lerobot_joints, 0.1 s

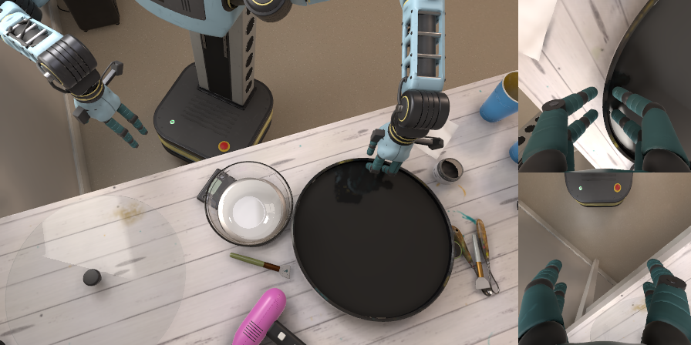R joints 82 6 -68 87 80 -110 -13, 436 37 85, 0 0 -100, 0 100 0, 112, tips 19 -66 131, 19 66 131, -19 66 131, -19 -66 131. L joints 53 129 -68 104 -70 77 -6, 220 609 55, 0 0 -100, 96 29 0, 19, tips 19 18 132, 19 -17 131, -19 -17 131, -19 18 131. Torso joints 508. Camera 649 479 812, -33 -13 -93, -45 89 4
{"right_j1.pos": 81.9, "right_j2.pos": 6.1, "right_j3.pos": -68.4, "right_j4.pos": 86.7, "right_j5.pos": 80.2, "right_j6.pos": -110.0, "right_j7.pos": -12.8, "right_grip.pos": 100, "right_thumb_x.pos": 18.6, "right_thumb_y.pos": -65.8, "right_thumb_z.pos": 131.2, "right_index_x.pos": 18.6, "right_index_y.pos": 65.7, "right_index_z.pos": 131.2, "right_middle_x.pos": -18.6, "right_middle_y.pos": 65.7, "right_middle_z.pos": 131.2, "right_ring_x.pos": -18.6, "right_ring_y.pos": -65.7, "right_ring_z.pos": 131.2, "left_j1.pos": 53.0, "left_j2.pos": 129.2, "left_j3.pos": -68.2, "left_j4.pos": 104.1, "left_j5.pos": -70.1, "left_j6.pos": 76.8, "left_j7.pos": -5.8, "left_grip.pos": 17, "left_thumb_x.pos": 18.6, "left_thumb_y.pos": 18.0, "left_thumb_z.pos": 131.5, "left_index_x.pos": 18.6, "left_index_y.pos": -17.2, "left_index_z.pos": 131.0, "left_middle_x.pos": -18.6, "left_middle_y.pos": -17.3, "left_middle_z.pos": 131.2, "left_ring_x.pos": -18.6, "left_ring_y.pos": 17.7, "left_ring_z.pos": 131.4, "t1.pos": 507.6}

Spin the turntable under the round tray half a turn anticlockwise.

{"right_j1.pos": 81.9, "right_j2.pos": 6.2, "right_j3.pos": -68.4, "right_j4.pos": 86.7, "right_j5.pos": 80.2, "right_j6.pos": -110.0, "right_j7.pos": -12.8, "right_grip.pos": 100, "right_thumb_x.pos": 18.6, "right_thumb_y.pos": -65.8, "right_thumb_z.pos": 131.2, "right_index_x.pos": 18.6, "right_index_y.pos": 65.7, "right_index_z.pos": 131.2, "right_middle_x.pos": -18.6, "right_middle_y.pos": 65.7, "right_middle_z.pos": 131.2, "right_ring_x.pos": -18.6, "right_ring_y.pos": -65.7, "right_ring_z.pos": 131.2, "left_j1.pos": 52.9, "left_j2.pos": 129.1, "left_j3.pos": -68.6, "left_j4.pos": 104.2, "left_j5.pos": -70.4, "left_j6.pos": 76.3, "left_j7.pos": -5.6, "left_grip.pos": 17, "left_thumb_x.pos": 18.6, "left_thumb_y.pos": 18.1, "left_thumb_z.pos": 131.5, "left_index_x.pos": 18.6, "left_index_y.pos": -16.4, "left_index_z.pos": 130.9, "left_middle_x.pos": -18.6, "left_middle_y.pos": -16.9, "left_middle_z.pos": 131.3, "left_ring_x.pos": -18.6, "left_ring_y.pos": 17.9, "left_ring_z.pos": 131.4, "t1.pos": 507.7}
